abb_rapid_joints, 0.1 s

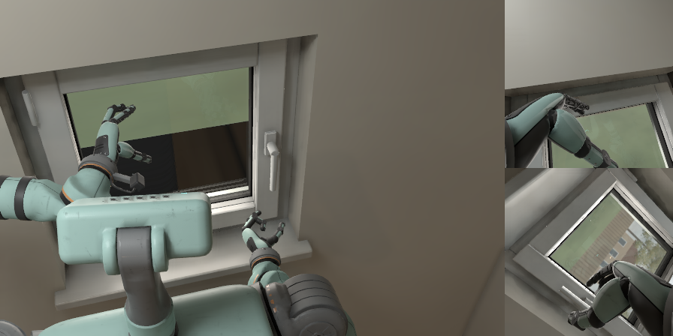R joints -17 24 -18 138 124 49 139, 381 -288 1167, 71 -70 -8, 71 70 9, 32, tips 13 9 104, 13 70 106, 5 37 62. L joints 97 49 -61 138 56 -104 157, 390 -31 1472, 58 -64 -51, -75 -16 -65, 81, tips 13 11 103, 18 -88 105, 4 -90 105. Torso joints 451. Camera -473 -14 2192, 70 -19 -69, -26 -97 1
T_ROB_R: MoveAbsJ [-17.3,24.3,-18.3,138.3,124.0,48.8,138.8], vmax, fine, tool0;
T_ROB_R: g_MoveTo 31.6;
T_ROB_R: Set_thumb [12.6,9.0,104.5];
T_ROB_R: Set_index [13.1,69.7,105.7];
T_ROB_R: Set_middle [5.0,36.6,62.4];
T_ROB_L: MoveAbsJ [96.6,49.1,-60.8,137.7,56.3,-104.3,156.7], vmax, fine, tool0;
T_ROB_L: g_MoveTo 80.6;
T_ROB_L: Set_thumb [12.7,10.6,103.2];
T_ROB_L: Set_index [18.0,-87.7,104.7];
T_ROB_L: Set_middle [3.6,-89.5,105.0];
Set_torso [451.2];

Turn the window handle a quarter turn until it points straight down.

T_ROB_R: MoveAbsJ [-17.7,24.1,-18.5,138.6,123.5,48.7,138.7], vmax, fine, tool0;
T_ROB_R: g_MoveTo 31.7;
T_ROB_R: Set_thumb [13.0,9.5,104.3];
T_ROB_R: Set_index [13.2,70.5,104.9];
T_ROB_R: Set_middle [5.0,36.6,62.5];
T_ROB_L: MoveAbsJ [96.2,48.9,-60.6,137.8,56.3,-104.5,156.5], vmax, fine, tool0;
T_ROB_L: Set_thumb [12.7,10.3,103.3];
T_ROB_L: Set_index [18.0,-89.1,103.9];
T_ROB_L: Set_middle [3.7,-89.6,104.9];
